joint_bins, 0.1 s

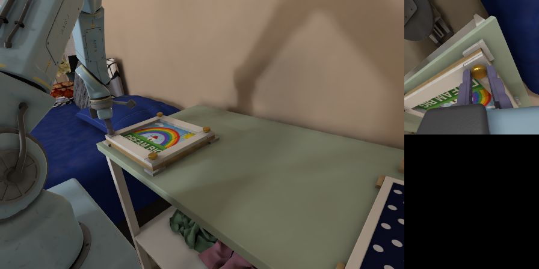R joints -29 41 32 112 -46 43 -86, 355 370 54, 0 0 -100, 38 92 0, 23. Torso joints 473. Base. Camera 106 -381 341, 60 67 -42, 71 -70 -10

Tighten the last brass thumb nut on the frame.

120 126 119 128 139 124 165 66 128 128 128 128
